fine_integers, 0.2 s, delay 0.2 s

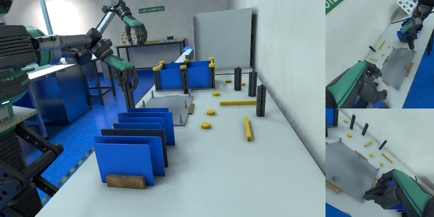R 470 199 958, 0 0 -100, 100 2 0, 21, tips 15 29 124, 24 65 125, 6 64 125, -10 42 56, -22 42 51. L 412 511 1099, 0 0 -100, -87 50 -1, 42, tips 15 -19 124, 21 -75 125, 4 -76 125, -12 -76 122, -27 -78 109. Base. Camera 815 -606 1184, -24 90 -35, 97 22 -10
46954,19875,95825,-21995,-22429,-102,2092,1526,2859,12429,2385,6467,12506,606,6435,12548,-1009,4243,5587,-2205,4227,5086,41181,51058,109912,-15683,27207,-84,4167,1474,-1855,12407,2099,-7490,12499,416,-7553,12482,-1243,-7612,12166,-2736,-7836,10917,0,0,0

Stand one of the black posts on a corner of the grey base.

47056,19897,93776,-21945,-22662,120,626,1634,4553,11929,2266,5637,12252,610,5480,12138,-1020,4264,5573,-2168,4228,5072,41180,51056,109902,-15682,27208,-86,4185,1470,-1823,12410,2095,-7511,12502,410,-7612,12422,-1246,-7592,12163,-2731,-7819,10918,0,0,0
